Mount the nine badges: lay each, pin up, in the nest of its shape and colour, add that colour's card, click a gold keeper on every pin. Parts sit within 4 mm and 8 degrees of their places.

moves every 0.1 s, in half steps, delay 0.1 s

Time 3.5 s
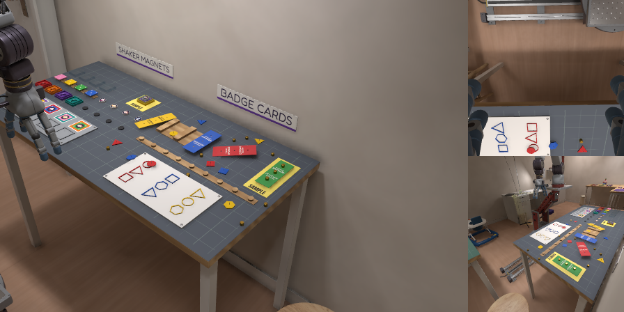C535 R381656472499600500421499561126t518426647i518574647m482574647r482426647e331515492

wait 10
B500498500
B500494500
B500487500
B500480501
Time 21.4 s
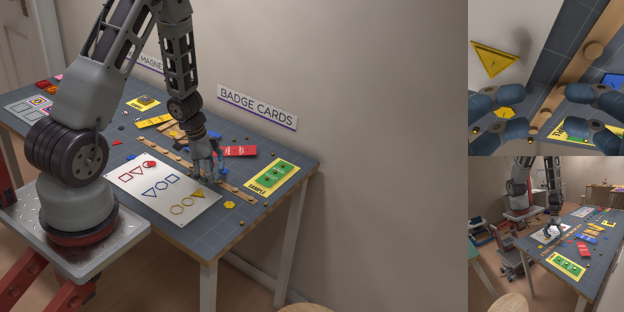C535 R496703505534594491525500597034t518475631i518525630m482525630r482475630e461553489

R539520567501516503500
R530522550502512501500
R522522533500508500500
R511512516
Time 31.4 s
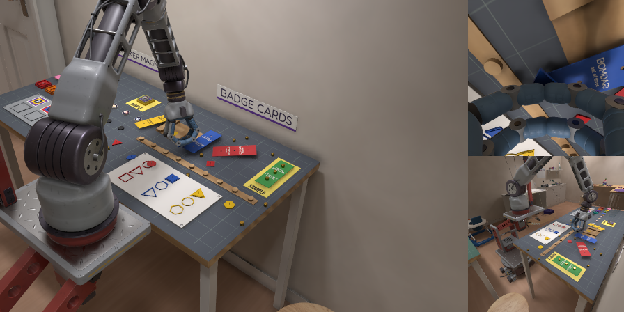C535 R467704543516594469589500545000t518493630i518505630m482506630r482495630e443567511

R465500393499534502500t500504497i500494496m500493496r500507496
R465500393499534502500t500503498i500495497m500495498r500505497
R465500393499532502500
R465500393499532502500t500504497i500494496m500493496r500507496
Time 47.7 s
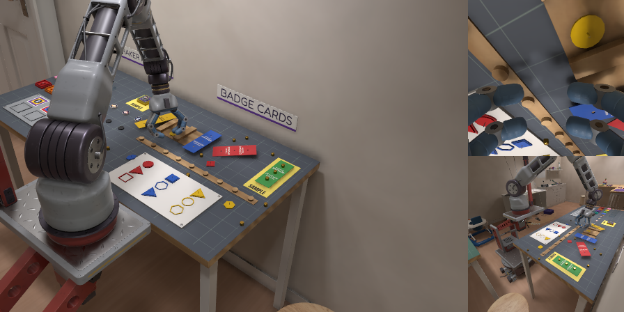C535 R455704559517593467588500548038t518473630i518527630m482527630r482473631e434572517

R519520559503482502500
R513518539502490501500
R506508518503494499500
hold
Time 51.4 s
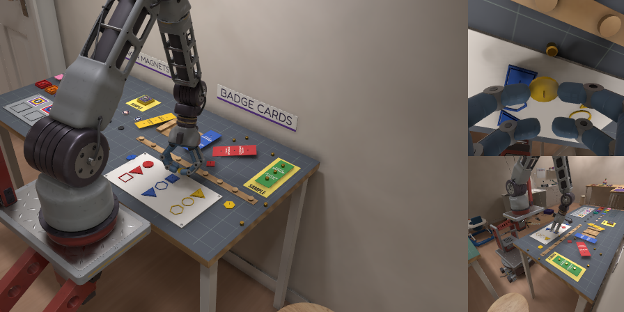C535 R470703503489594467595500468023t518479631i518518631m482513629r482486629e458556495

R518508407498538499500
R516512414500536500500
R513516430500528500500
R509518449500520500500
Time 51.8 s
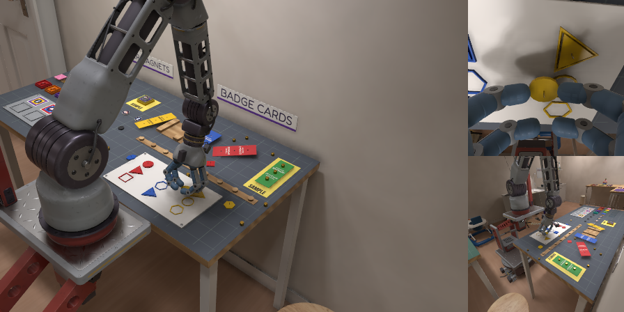C535 R473705484481594472583500444023t518479631i518518631m482513629r482486629e468554485

R505514473498510499500
R503506488498504499500
hold
hold
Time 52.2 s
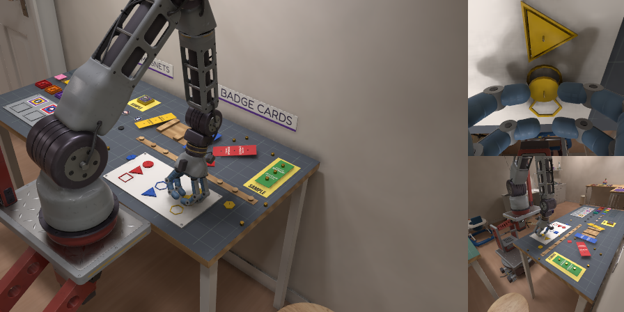C535 R474707479479594473579500438023t518479631i518518631m482513629r482486629e474555482

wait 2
R501506503505500496500
R501512503508500491500
R502512501
R500508500502500497500t500502500i500496498
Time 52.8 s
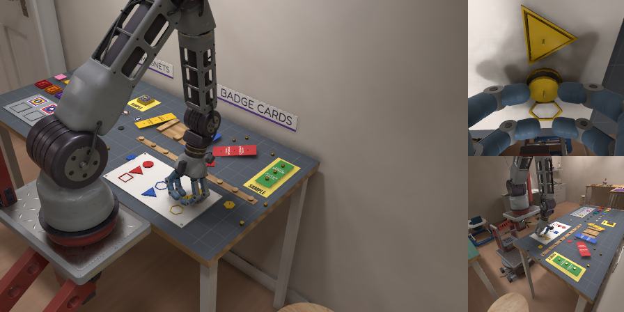C535 R474708479482595475579499438023t518479631i518518631m482513629r482486629e473555482

R500506500t500501500i500499499
Rt500499500i500501500
Rm500501500r500499500
Rt500498500i500502500m500502500r500498500
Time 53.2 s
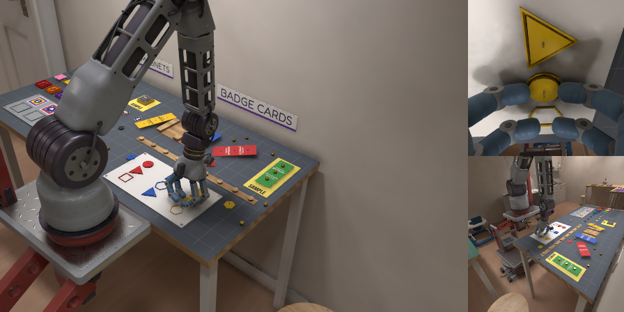C535 R474710479483596476579498438024t518479631i518519631m482513629r482486629e474556483

Rt500497500i500503500m500507501r500494501
Rt500495500i500505500m500508501r500492501
Ri500505500m500509501r500492501
Rt500499500
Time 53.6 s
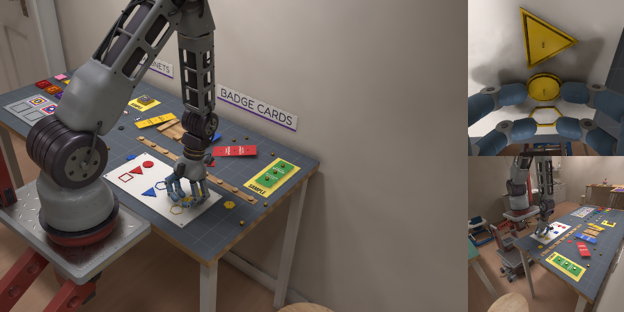C535 R474710479483596476579498438030t518475631i518522631m482518630r482482629e474556483

Rt500501500i500501499r500497501
R500496500t500502500
R500488500t500499500i500502500m500503500r500496501
R497476505r500497500
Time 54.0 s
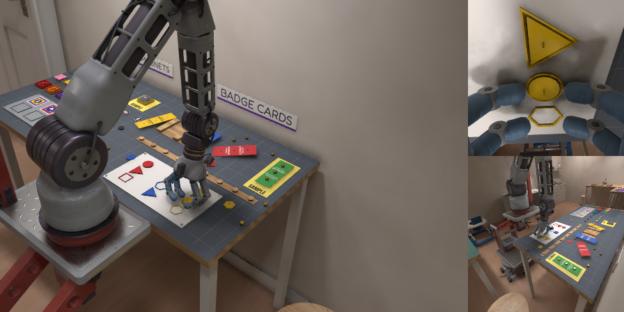C535 R474709479483596476579498438034t518475631i518524631m482524631r482476630e474556483

R487464513500504500500
R471460527499508497500i500501500
R449468551498514496500
R429478571496520495500
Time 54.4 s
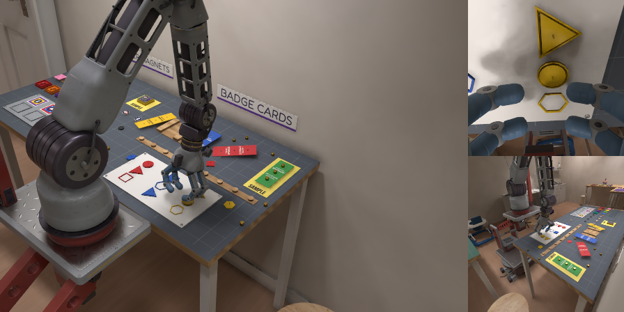C535 R472703482484596477577497436037t518473631i518526631m482527631r482474631e467550481

R421488581496524495500
R419494581497524493500
R420500582496522495500
R420502582496522495500
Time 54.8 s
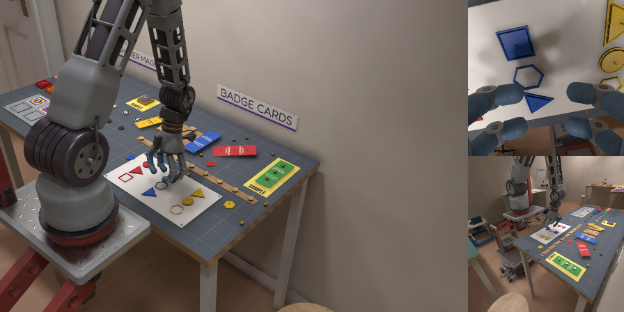C535 R456700498485596476566492425037t518473631i518527631m482527631r482473631e453548489

R421504581496524495500
R421506581496524495500
R420510582498524496500
R424516580498522496500
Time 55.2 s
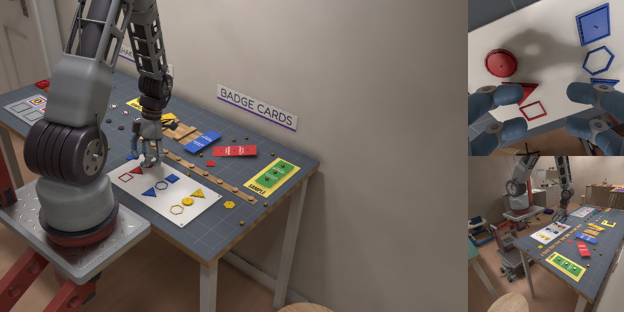C535 R439700515485596475552486416037t518473631i518527631m482527631r482473631e440552498

R428520573495520497500
R440526562497518498500
R458528544498514499500
R476526527498508499500
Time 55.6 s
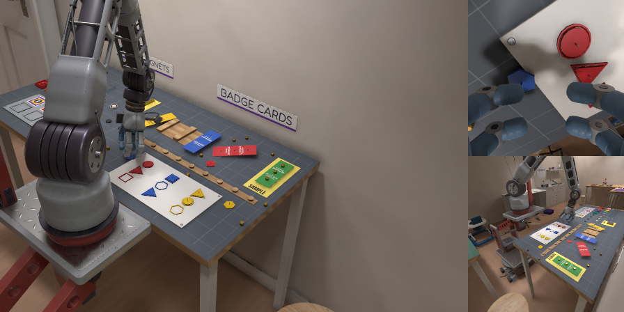C535 R424704530485595474539482410037t518473631i518527631m482527631r482473631e430558507

R490514513
hold
hold
R501508498502502501500
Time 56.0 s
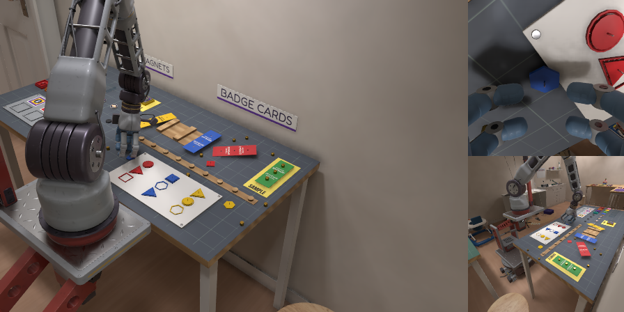C535 R421708533484595474535481408037t518473631i518527631m482527631r482473631e428562510

R503514499
R503518499
R500516500t500503500i500498500m500498500r500502500
R500512500t500506500i500494500m500495500r500505500
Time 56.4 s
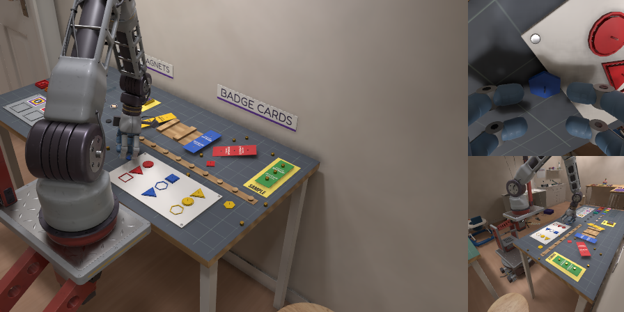C535 R421710533484595475534481408037t518473631i518527631m482527631r482473631e428563511

R500506500t500509500i500491500m500491500r500508500
Rt500508500i500495500m500495500r500505500
Rt500501500i500495500m500495500r500505500
Rt500496500i500498499m500499500r500501500
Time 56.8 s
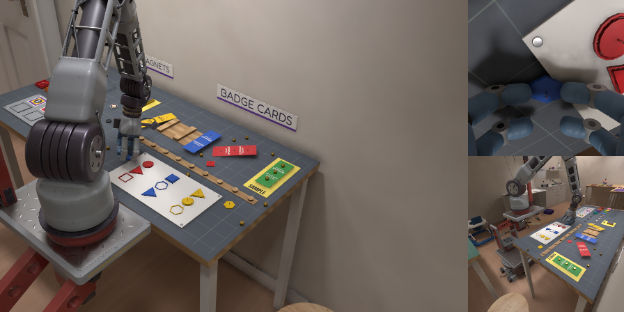C535 R421712533484595475534482408025t518480631i518521631m482520631r482480631e428564512

Rt500498498i500494497m500496498r500503498
R500500500t500500499m500496498r500504498
R500492500t500504499i500494498m500494498r500506498
R502482497
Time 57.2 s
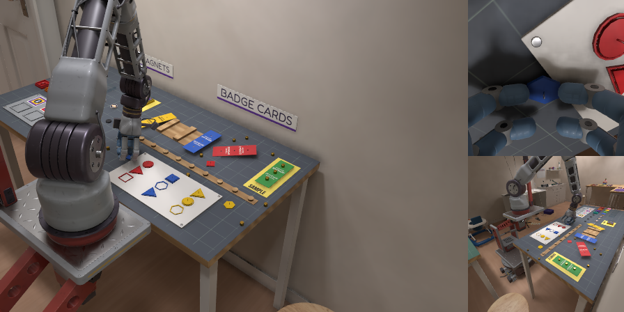C535 R421712533484595475534481408024t518478630i518518629m482516629r482483629e428564512

R517474480502500501500t500505498i500495499m500496499
R534472460504500505500t500503499i500496500m500500501r500500501
R554476437506500509500i500496499r500499501
R566484421508500510500
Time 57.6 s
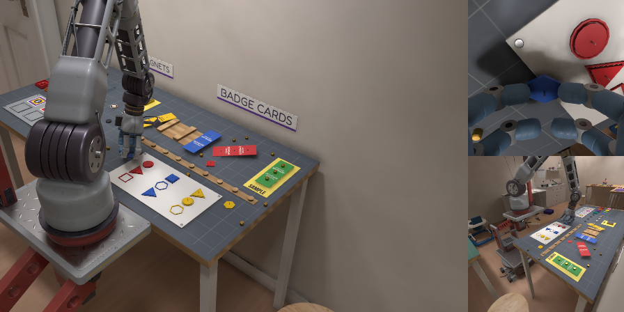C535 R425707529482595476535483408024t518479630i518519631m482512628r482487628e431560507

R574492412509498513500m500501500
R575498410509498513500
R572504415510498511500
R565508423508498510500
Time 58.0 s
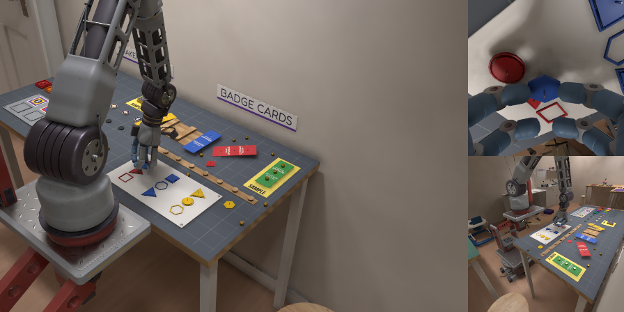C535 R439705512474595482536493407023t518479631i518519631m482513629r482486629e446554498

R553510439505500508500
R536510457504500505500
R517508477
R505504492
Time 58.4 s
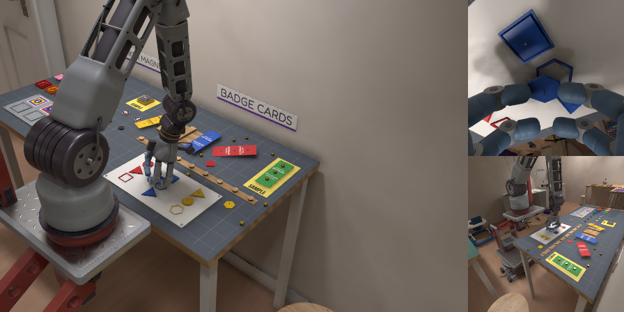C535 R450706499468594487537500407023t518479631i518519631m482514629r482486629e460554492

hold
hold
R502506501499498494500
R503512499500498488500
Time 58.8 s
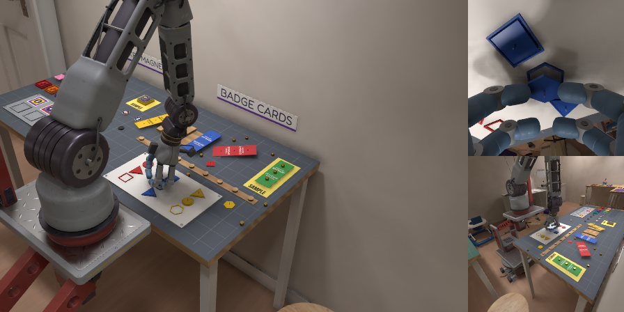C535 R451707498468594487537500407023t518479631i518519631m482514629r482486629e461555491

R501512498
R501508498t500502499
R500506500t500501500i500499500
R500504500t500499500i500501500
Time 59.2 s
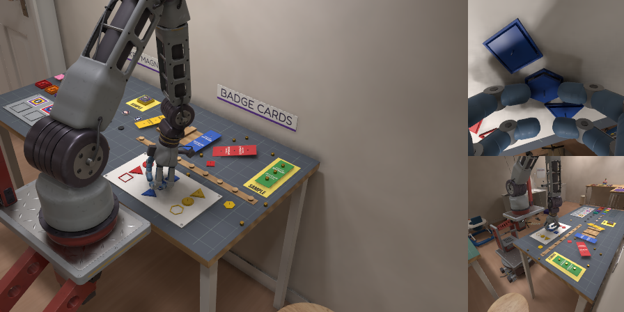C535 R452709498473595487538498407023t518479631i518519631m482514629r482486629e461556493

Rm500501500r500499500
Rt500498500i500502500m500502500r500498500
Rt500498500m500502500r500498500
Rt500496500i500504500m500504500r500496500
Rt500494500i500507500m500508500r500492500
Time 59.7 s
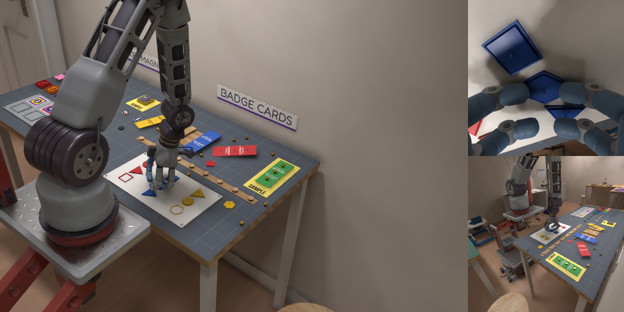C535 R452710498473595487538498407026t518478630i518520631m482515629r482485629e461556493

Ri500507500m500508501r500492501
Rt500499500
Rt500503500i500500499m500503501
Ri500498500
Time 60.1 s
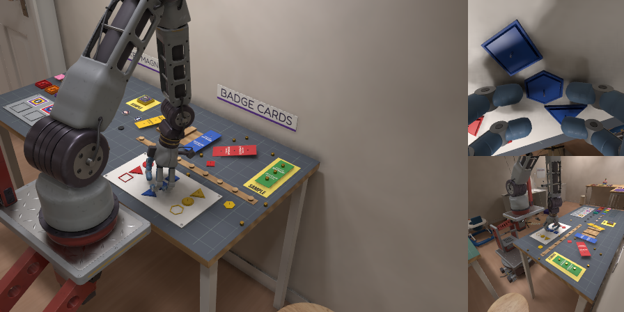C535 R452710498473595487538498407038t518472630i518526631m482523630r482477630e461556493

R500498500t500501500i500499499m500502500r500498500
R500492500i500499500m500502500
R502482501i500501500
R511472509500504500500
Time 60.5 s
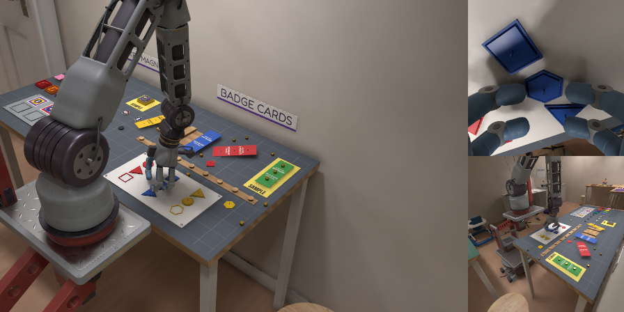C535 R452709498473595487538498407034t518475630i518525630m482525630r482475630e460555493

R522468521500508500500
R543472541501514503500
R562480560501518503500
R574490570500522504500
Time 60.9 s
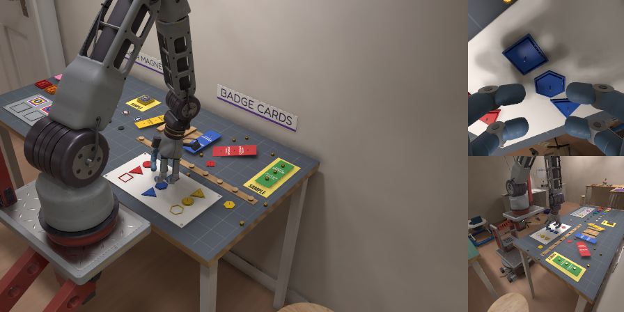C535 R456703502472595489532498405035t518475630i518526630m482526630r482475630e460552488

R578496572500524504500
R579504573501524503500
R575510573501524503500
R571518568501522503500
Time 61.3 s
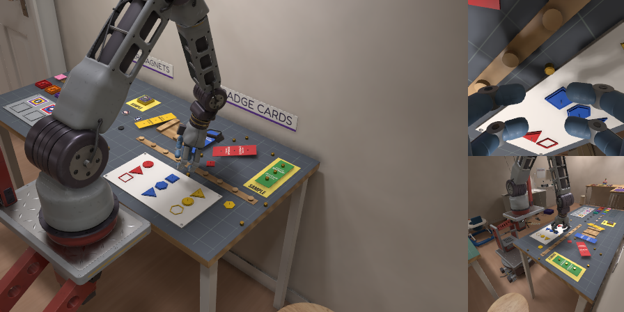C535 R472702518468594494516499401035t518475630i518526631m482526630r482475630e468557490

R563522558502520501500
R546524543502514501500
R531524529502510501500
R517516515
